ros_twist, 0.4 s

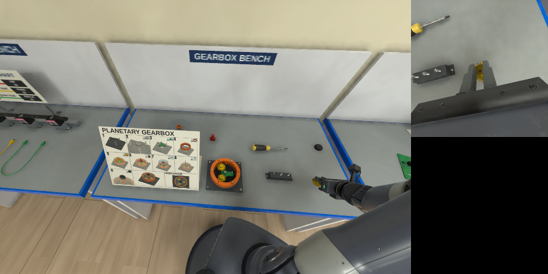R 498 -123 80, 57 26 -78, 43 -90 1, 15. Base. Camera 6 189 752, 53 30 -80, 49 -87 0

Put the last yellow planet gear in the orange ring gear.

twist: {linear: {x: -0.040, y: 0.237, z: 0.029}, angular: {x: 0.01, y: -0.01, z: 0.36}}
gripper: {position: 0.007}
cmd_vel: {linear: {x: 0.000, y: 0.000}, angular: {z: 0.000}}
